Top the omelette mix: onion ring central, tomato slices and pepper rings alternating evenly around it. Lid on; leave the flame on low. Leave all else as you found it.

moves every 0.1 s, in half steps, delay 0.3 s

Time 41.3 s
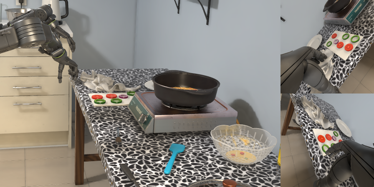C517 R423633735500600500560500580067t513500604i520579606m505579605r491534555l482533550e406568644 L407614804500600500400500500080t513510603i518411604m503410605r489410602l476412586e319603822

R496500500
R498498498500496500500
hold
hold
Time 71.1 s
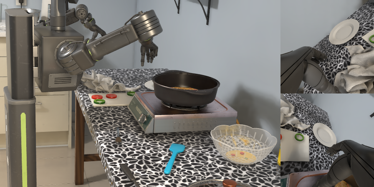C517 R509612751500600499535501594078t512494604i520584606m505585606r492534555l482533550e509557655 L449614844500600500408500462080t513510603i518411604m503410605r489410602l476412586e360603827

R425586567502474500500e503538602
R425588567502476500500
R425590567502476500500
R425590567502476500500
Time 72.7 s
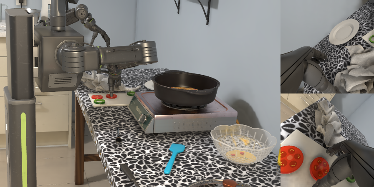C517 R470661789500600500493500600078t512494604i520584606m505585606r492534556l482533550e509592704 L449614844500600500408500462080t513510603i518411604m503410605r489410602l476412586e360602827

R498526498t500512500i500489500m500489500e500546498
R498524496500500502500t500511500i500490500m500489500e502544494
Rt500511500i500491500m500488500
Rt500512500i500490500m500488500
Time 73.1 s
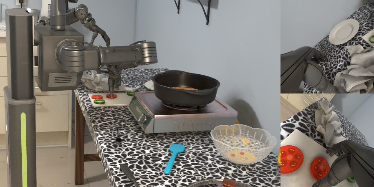C517 R470662789500600500493500600073t512497605i520582606m505583606r492534556l482533550e509594704 L449614844500600500408500462080t513510603i518411604m503410605r489410602l476412586e360602827

Rt500511500i500490500m500488500
R500502498t500502500i500502500m500500499
Rt501506499i500502499m500499499r500500498l500500499
R500496498t501509499i499501499l500500498
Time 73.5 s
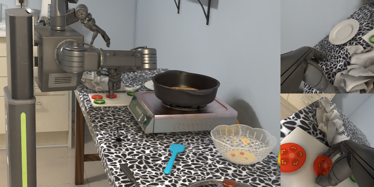C517 R470665789500600500493500600050t512509605i520571606m505572605r492534556l482533550e510599703 L449614844500600500408500462080t513510603i518411604m503410605r489410602l476412586e360602827

R500486498i500498500m500497500r500500497l501500498
R500468498i500495500m500495500l501500498
R498452496m500494500r500500498l501500498
R498436496r500500498l500500498
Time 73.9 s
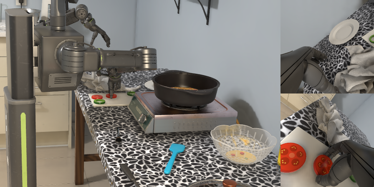C517 R470665789500600500493500600049t513511604i520572605m505572605r492534554l482533549e510599703 L449614844500600500408500462080t513510603i518411604m503410605r489410602l476412586e360602827

R500432498r500500498l500500498
R500450498
Rt500507499r500500498l500501498
hold
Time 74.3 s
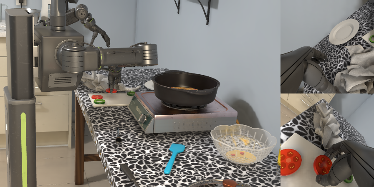C517 R470656788500600500493500600047t513511604i520570605m505570605r492534551l483533546e510594703 L449614844500600500408500462080t513510603i518411604m503410605r489410602l476412586e360602827

R500498498
hold
R502496496t500507500i499496500m500495499r499501499l500501499
R512484486500504500500
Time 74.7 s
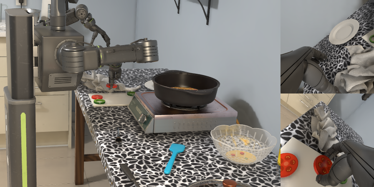C517 R470651789500600500493500600045t513512604i520570605m506570605r492534549l482534544e510590702 L449614844500600500408500462080t513510603i518411604m503410605r489410602l476412586e360602827

R528468474500508500500
R549446455500514500500
R567428441500518500500
R577418433500520500500
R579414431500520500500
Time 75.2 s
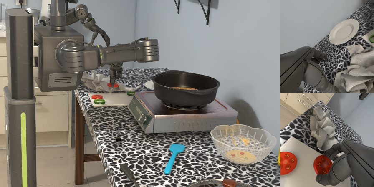C517 R472649787500600500495500600044t513512605i519569605m506569605r491535548l482535544e511589700 L449614844500600500408500462080t513510603i518411604m503410605r489410602l476412586e360602827

R579412431500522500500
R581412429500522500500
R583414429498522500500
R585418427498522498500
